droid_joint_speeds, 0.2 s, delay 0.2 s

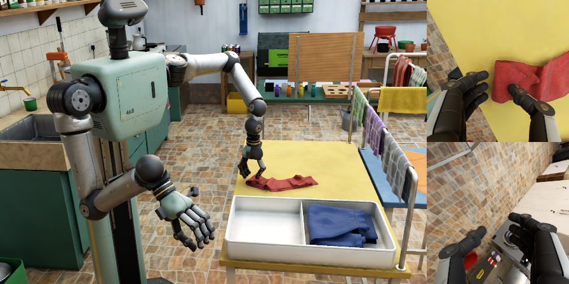R joints 7 4 -6 125 40 -90 -32, 579 -263 222, 66 0 -75, 75 0 66, 40, tips 0 -30 145, 23 28 147, 0 28 147, -23 28 147. L joints 72 88 -108 114 -58 -14 -62, 304 467 38, -4 0 -100, 100 9 -4, 34, tips 0 27 145, 23 -25 147, 0 -25 147, -23 -25 147. Torso joints 815. Base. Camera 1162 -954 869, -56 74 -37, 81 59 -4

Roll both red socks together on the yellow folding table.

[0.00, 0.00, 0.00, 0.00, 0.00, 0.00, 0.00, 0.68, 0.000, 0.000, 0.000, 0.000, 0.000, 0.000, 0.000, 0.000, 0.000, 0.000, 0.000, 0.000, -0.04, -0.03, -0.02, -0.04, 0.06, -0.01, -0.02, 0.72, 0.000, 0.000, 0.000, 0.000, 0.000, 0.000, 0.000, 0.000, 0.000, 0.000, 0.000, 0.000, 0.000, 0.000, 0.000, 0.00]
